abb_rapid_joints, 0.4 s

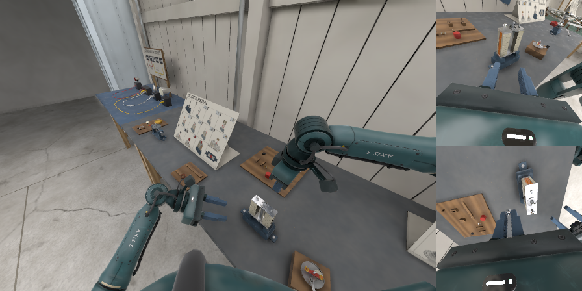R joints 85 66 -84 131 -97 88 -149, 367 -236 177, 14 2 -99, -55 83 -6, 10. L joints 12 6 -24 101 -103 83 -68, 359 -62 94, -17 -93 -34, -98 19 -2, 40. Torso joints 444. Base. Camera 115 -12 546, 79 -11 -60, -14 -99 0
T_ROB_R: MoveAbsJ [85.3,65.7,-84.0,131.1,-97.2,88.3,-148.6], vmax, fine, tool0;
T_ROB_R: g_MoveTo 10.1;
T_ROB_L: MoveAbsJ [12.3,5.9,-23.6,101.0,-103.0,83.2,-67.7], vmax, fine, tool0;
T_ROB_L: g_MoveTo 40.2;
Set_torso [444.4];
Set_base [0.0,0.0,0.0];

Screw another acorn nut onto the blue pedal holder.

T_ROB_R: MoveAbsJ [85.1,60.1,-84.4,132.7,-91.7,92.1,-156.4], vmax, fine, tool0;
T_ROB_R: g_MoveTo 0.3;
